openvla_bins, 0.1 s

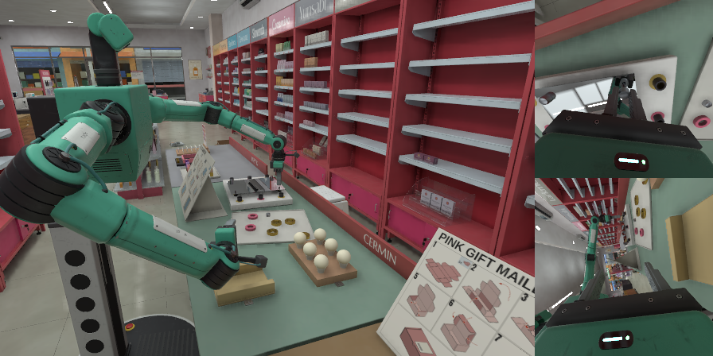R -99 167 914, 4 -15 99, 5 99 15, 74. L 61 22 1673, 2 95 32, -12 32 -94, 19. Base. Camera 618, -2 -95 -30

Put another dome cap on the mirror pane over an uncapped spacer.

128 128 128 128 128 128 172 129 130 129 128 128 128 0 128 128 128
